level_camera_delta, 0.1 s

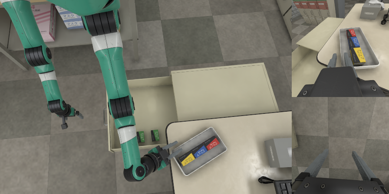R -417 1178 284, 0 100 0, -100 0 -6, 80. L 128 925 94, 71 58 41, 51 0 -86, 24. Base. Camera 1670, -1 94 33, 100 1 0

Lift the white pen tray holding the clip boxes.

R500500500 L505518504500500500500 B500500500
